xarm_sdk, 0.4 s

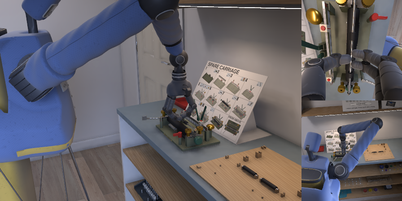R 633 -136 83, 0 0 -100, -98 -20 0, 0, tips 0 -12 158, 15 9 160, -15 9 160. Base. Camera 323 -1454 597, 13 94 -30, 99 -15 -5
arm.set_servo_cartesian([632.8, -136.4, 83.2, -179.8, 0.2, -78.5])
arm.set_gripper_position(0)
arm.move_thumb(0.0, -12.2, 158.4)
arm.move_index(15.2, 8.8, 159.9)
arm.move_middle(-15.2, 8.8, 159.9)
base.move(0.0, 0.0, 0.0)

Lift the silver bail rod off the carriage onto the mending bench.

arm.set_servo_cartesian([633.3, -135.2, 92.7, -179.9, 0.1, -78.5])
arm.move_thumb(0.0, -7.2, 155.4)
arm.move_index(15.2, 4.9, 157.8)
arm.move_middle(-15.2, 4.9, 157.8)
